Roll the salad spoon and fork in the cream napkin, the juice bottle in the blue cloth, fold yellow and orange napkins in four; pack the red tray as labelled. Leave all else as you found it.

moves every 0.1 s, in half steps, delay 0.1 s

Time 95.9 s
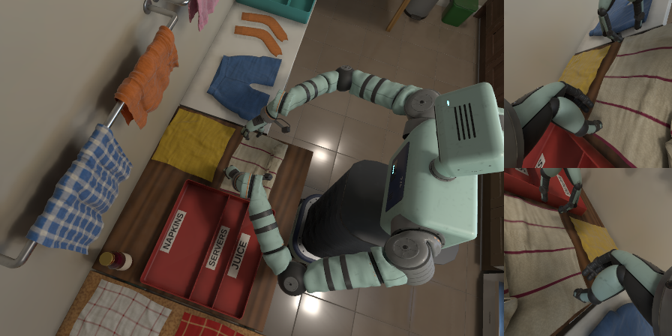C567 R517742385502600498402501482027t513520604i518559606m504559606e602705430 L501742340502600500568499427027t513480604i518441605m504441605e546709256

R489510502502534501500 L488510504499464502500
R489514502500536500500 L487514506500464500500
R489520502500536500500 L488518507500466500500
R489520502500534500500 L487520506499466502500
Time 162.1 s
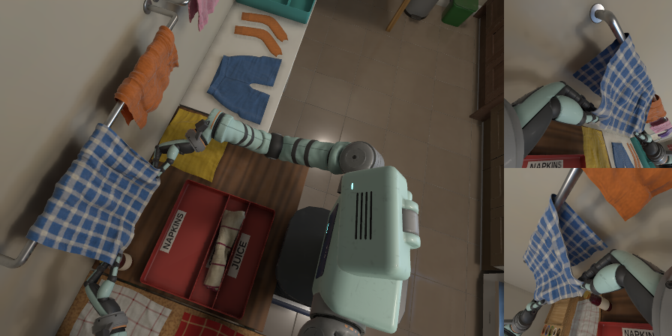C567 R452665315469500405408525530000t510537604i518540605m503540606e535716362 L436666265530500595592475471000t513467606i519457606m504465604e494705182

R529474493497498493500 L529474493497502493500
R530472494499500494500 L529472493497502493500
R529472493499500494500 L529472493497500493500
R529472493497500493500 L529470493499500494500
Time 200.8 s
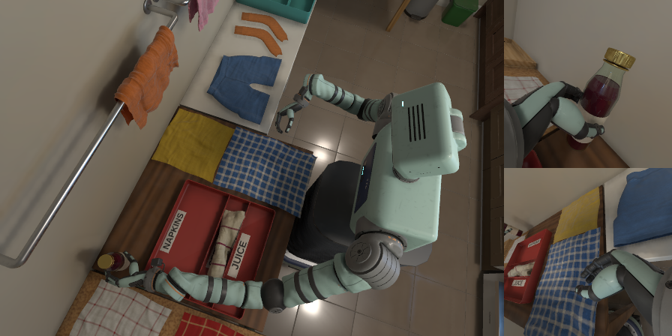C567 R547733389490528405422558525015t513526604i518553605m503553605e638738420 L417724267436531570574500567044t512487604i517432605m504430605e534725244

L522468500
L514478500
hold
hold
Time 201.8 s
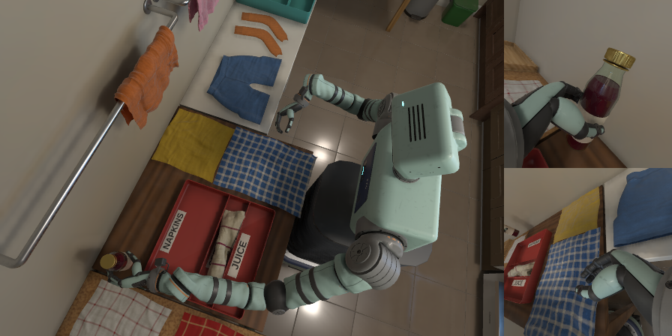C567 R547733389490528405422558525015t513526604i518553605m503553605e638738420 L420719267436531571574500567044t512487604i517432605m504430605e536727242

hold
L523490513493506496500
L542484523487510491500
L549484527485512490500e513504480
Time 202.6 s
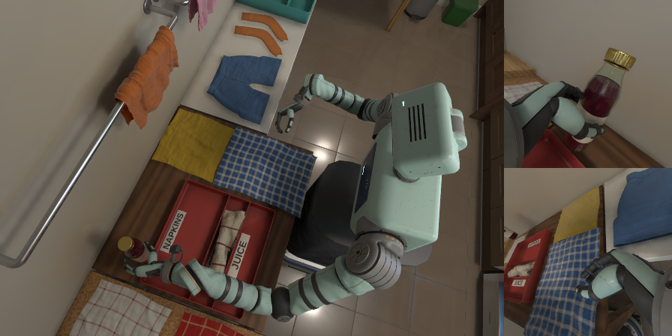C567 R547733389490528405422558525015t513526604i518553605m503553605e638738420 L433717275448548571581502558044t512487604i517432605m503430605e540728238

L544488531485514490500
L542488530485514490500
L542488530485512490500
L541490532485512490500
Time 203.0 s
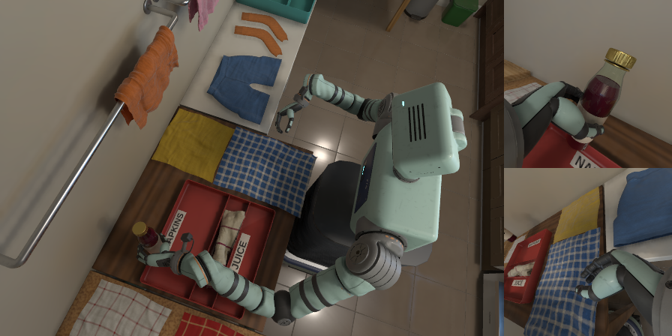C567 R547733389490528405422558525015t513526604i518553605m503553605e638738420 L443716281459559569586502550044t512487604i517432605m503430605e541727235

L540490531485512490500
L538492533485514490500
L537492534484514492500
L536492533483512493500
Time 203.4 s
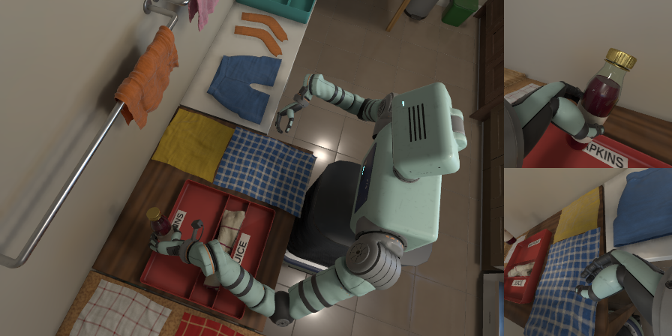C567 R547733389490528405422558525015t513526604i518553605m503553605e638738420 L450716288468569566590501543044t512487604i517432605m503430605e539726235

L536492533483512496500
L536494536483514496500
L535494535482514495500
L533494534481512497500
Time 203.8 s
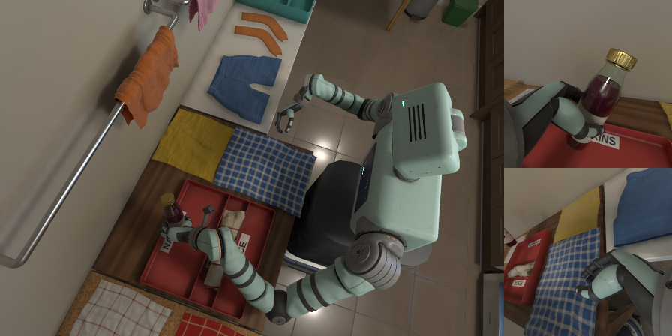C567 R547733389490528405422558525015t513526604i518553605m503553605e638738420 L459716296478579557594503533044t512487605i517432605m503430605e537724236

L535496535482512498500
L533496536483512496500t506460485i500526494m500517496
L532496538483514496500
L531496537483514496500
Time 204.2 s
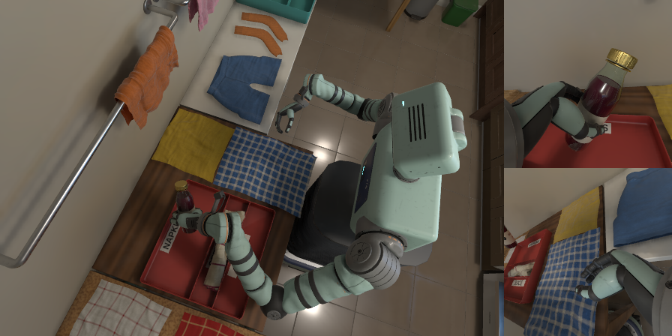C567 R547733389490528405422558525015t513526604i518553605m503553605e638738420 L466716304485587547597504523044t513487605i517432605m503430605e534722239

L532498535482512495500
L532498535481512497500
L531498537482512498500
L530498539483512496500
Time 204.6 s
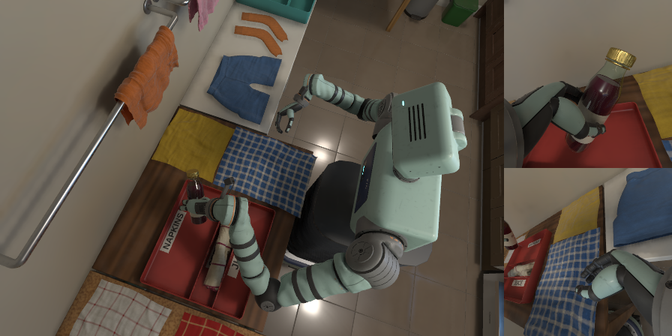C567 R547733389490528405422558525015t513526604i518553605m503553605e638738420 L473718312491593535599504513044t514487605i517432605m503431605e530720244

L531498537483514496500
L531498537482514498500
L530500539482512498500t502460485m501516496
L530500539483512496500
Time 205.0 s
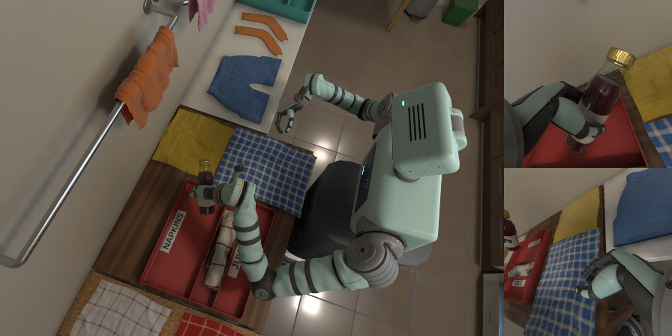C567 R547733389490528405422558525015t513526604i518553605m503553605e638738420 L479719321496597522600503503044t515487605i517432605m503431605e526718251

L530500539483512496500
L531500537482512498500
L531502537482512498500
L530504539483512501500
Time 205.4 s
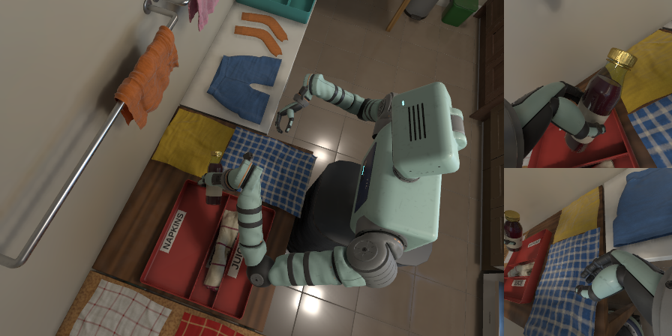C567 R547733389490528405422558525015t513526604i518553605m503553605e638738420 L486720329500600508600501493044t514487605i517432605m503431605e524716260

L530504539482512502500
L530506539482512502500
L530508539483512503500e491484535
L530510539482512505500e487472530
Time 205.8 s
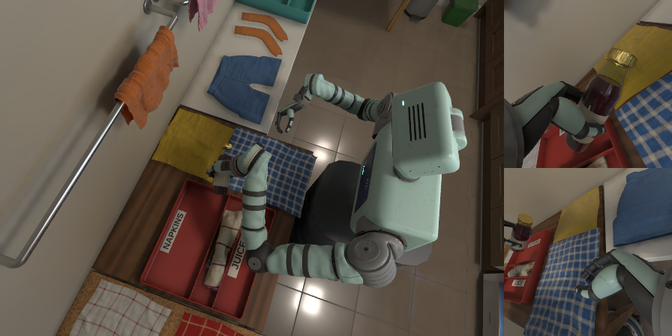C567 R547733389490528405422558525015t513526604i518553605m503553605e638738420 L492723338498600494599501484044t514487605i518432605m503431605e522714269

L530512539482512505500t501460485e486466532
L530512539483512503500e487464534
L530514539482510502500e489466538
L530514539482510502500e493466543
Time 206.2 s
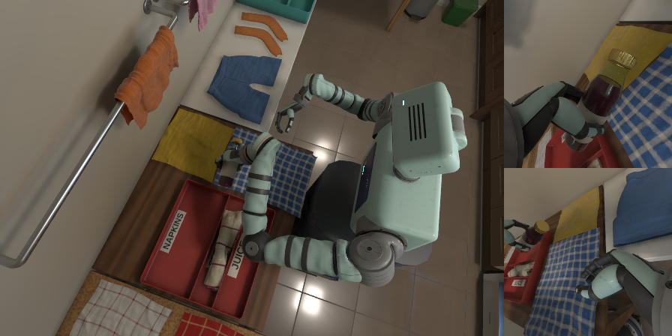C567 R547733389490528405422558525015t513526604i518553605m503553605e638738420 L498727346494598479597501475044t513487605i518432605m503431605e520707277

L526512536484512502500e495470540
L516504520492508502500e499482523
Le500494507
hold
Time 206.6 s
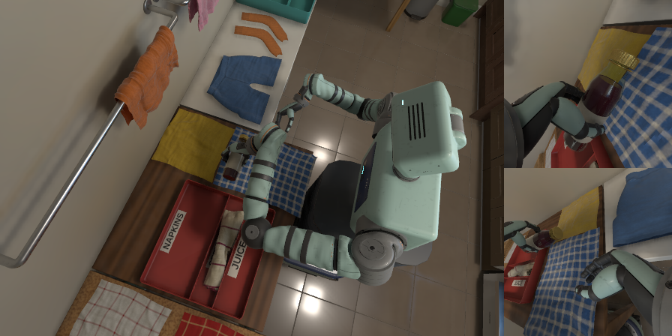C567 R547733389490528405422558525015t513526604i518553605m503553605e638738420 L502731353490595470595500469044t513487605i518432605m503431605e519701285

L502494497
hold
hold
hold
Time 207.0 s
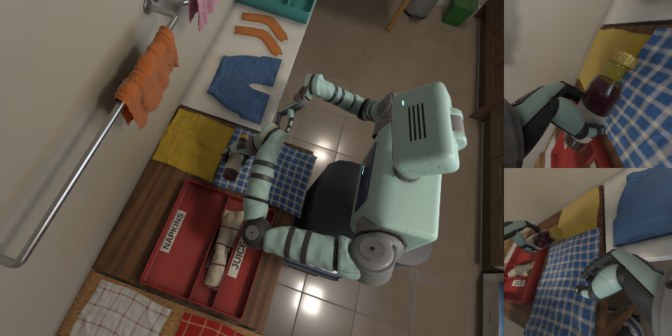C567 R547733389490528405422558525015t513526604i518553605m503553605e638738420 L502730353490595470595500469044t513487605i518432605m503431605e519701285

L502496497
hold
hold
hold
B496499500
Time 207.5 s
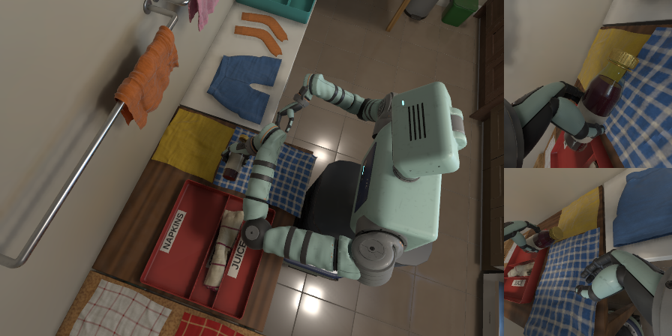C567 R547733389490528405422558525015t513526604i518553605m503553605e638738420 L502731352490595470595500469044t513487605i518432605m503431605e519701285

B486497500
B471494500
B458491499
B450489499
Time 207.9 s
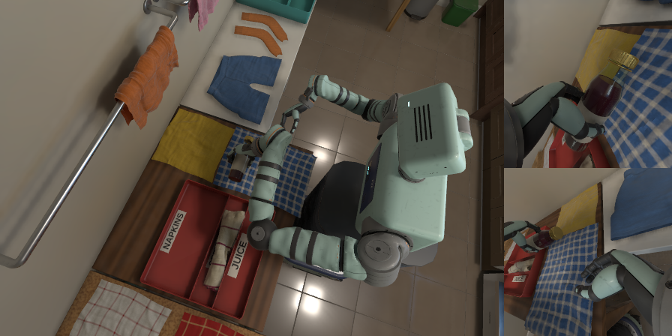C567 R555734388490528405423558525015t513526604i518553605m503553605e645738419 L509732352491595470595499469044t513487605i518432605m503431605e525701284

L511488498 B447488500
B449489500
B456491499
L492500497 B468493499
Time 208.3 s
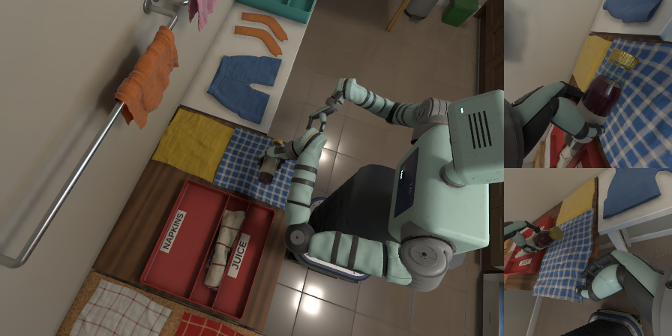C567 R581733386490528405422557525015t513526604i518553605m503553605e668738417 L535730349490595470595500469044t513487605i518432605m503431605e548701282

B483496500
hold
hold
hold
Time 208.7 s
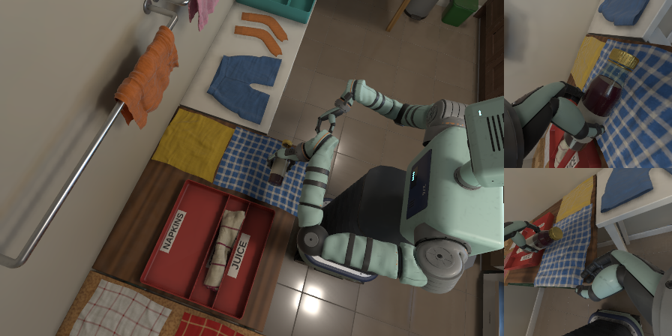C567 R586733385490528405422557525015t513526604i518553605m503553605e677738416 L541730349490595470595500469044t513487605i518432605m503431605e558701281

hold
hold
hold
hold
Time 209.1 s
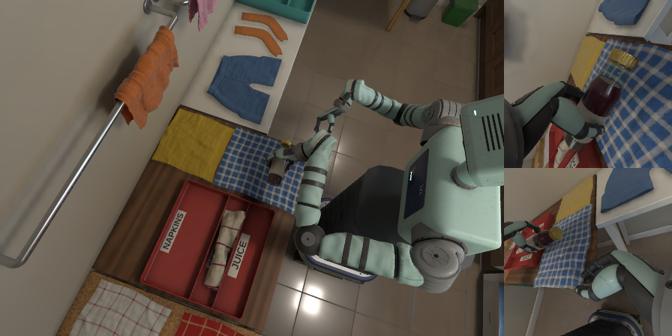C567 R586733385490528405422557525015t513526604i518553605m503553605e678738416 L541730349490595470595500469044t513487605i518432605m503431605e557701281

hold
hold
hold
L502504497
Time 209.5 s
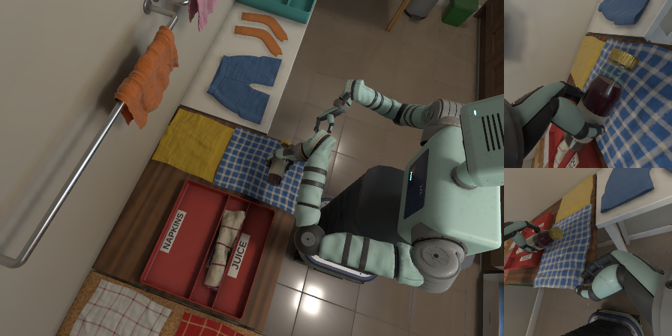C567 R586733385490528405422558525015t513526604i518553605m503553605e677738416 L540731349491595470595500469044t513487605i518432605m503431605e557701281

L499516497
L498520499
L498520499
L499520497
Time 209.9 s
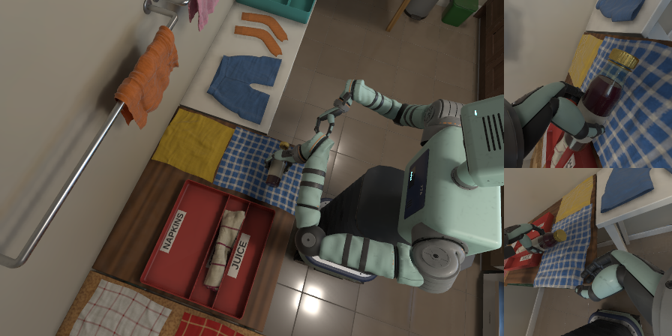C567 R586733385490528405422558525015t513526604i518553605m503553605e677738416 L540735349490595470595500469044t513487605i518432605m503431605e558703281

L499518497502502501500
L497518498
L497520498
L499520497
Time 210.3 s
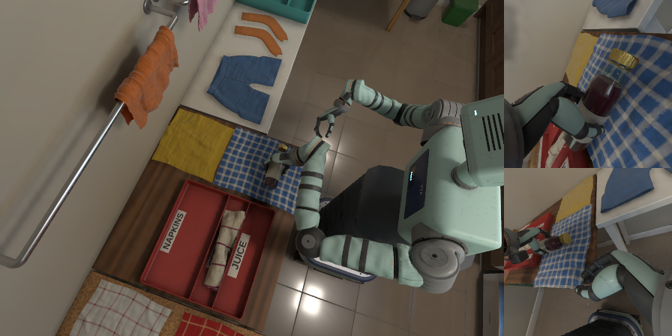C567 R586733385490528405422558525015t513526604i518553605m503553605e678738416 L539741349490595471595500468044t513487605i518432605m503431605e559706280

L499518497
L499508497
hold
hold
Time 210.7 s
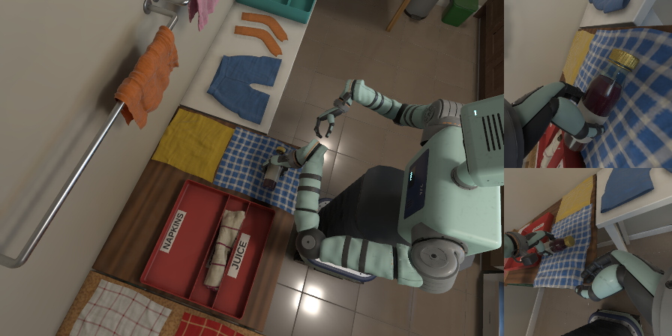C567 R586733385490528405422558525015t513526604i518553605m503553605e678738416 L538745349490595471595500468044t513487605i518432605m503431605e560708279

hold
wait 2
L501498498
L503500499
L503500499
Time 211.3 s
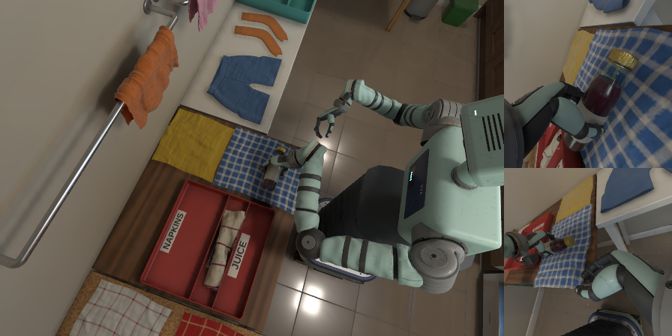C567 R586733385490528405422558525015t513526604i518553605m503553605e677738416 L538745349490595471595500468044t513487605i518432605m503431605e560708279

L501498498
L502498497
L502498497
L502500497
